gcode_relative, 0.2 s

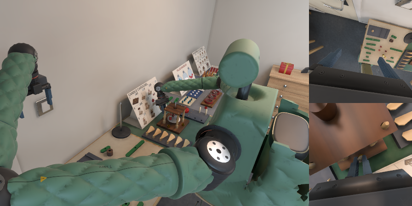R 657 -610 82, -36 10 -93, 26 97 0, 12. L 741 363 575, 0 0 -100, 0 -100 0, 110. Base. Camera -8 764 1051, 42 -75 -50, -85 -52 6

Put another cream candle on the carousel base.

T1 G91 G1 X-0.2 Y0.0 Z-3.7 A0.0 B0.0 C0.0 S0.3
